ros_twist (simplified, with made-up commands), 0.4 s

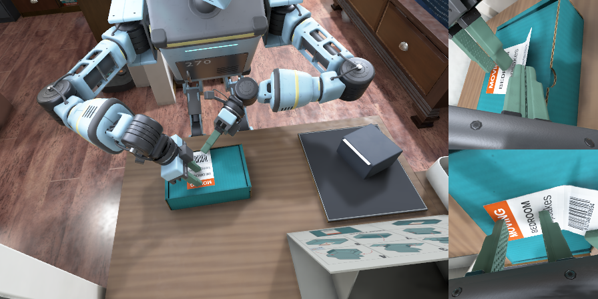R 573 -93 85, 2 44 -90, -100 0 -3, 36. L 492 -60 91, 60 -69 -40, -56 -1 -83, 0. Base. Camera 965 -24 708, -60 2 -80, 13 99 -7

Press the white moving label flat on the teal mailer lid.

right_twist: {linear: {x: 0.000, y: 0.000, z: 0.024}, angular: {x: 0.00, y: 0.00, z: 0.00}}
right_gripper: {position: 0.036}
left_twist: {linear: {x: -0.043, y: 0.086, z: 0.058}, angular: {x: 0.17, y: -0.01, z: -0.07}}
left_gripper: {position: 0.015}
cmd_vel: {linear: {x: 0.000, y: 0.000}, angular: {z: 0.000}}
